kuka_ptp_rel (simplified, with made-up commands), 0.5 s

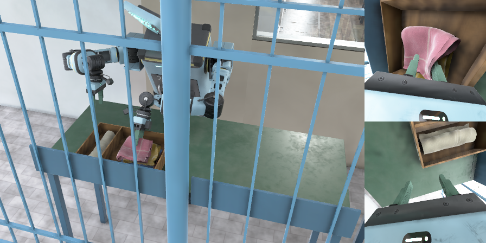R joints 122 54 -71 111 90 -103 -34, 502 -271 168, 18 0 -98, 98 0 18, 69. L joints 110 9 -82 91 44 -87 -14, 607 -30 59, 61 -5 -79, -79 5 -61, 32. Torso joints 359. Base. Camera 1897 557 1170, -79 -23 -58, -28 96 0

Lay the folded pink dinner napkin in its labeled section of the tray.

L: PTP_REL {A1 1.21, A2 0.70, A3 1.36, A4 3.95, A5 1.33, A6 -3.50, A7 1.34}
